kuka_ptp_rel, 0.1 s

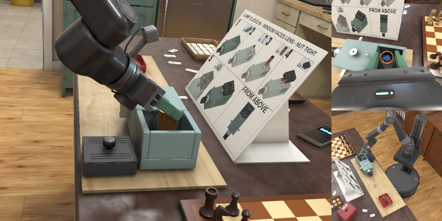R joints 60 42 93 86 36 62, 444 -411 125, 78 -18 -60, -22 -97 0, 46. Torso joints 422. Base. Camera -54 -907 443, 64 65 -42, 74 -66 12

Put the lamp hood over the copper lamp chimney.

PTP_REL {A1 1.43, A2 -1.64, A3 1.77, A4 -0.69, A5 1.01, A6 -0.37}
GRIP(50.2)
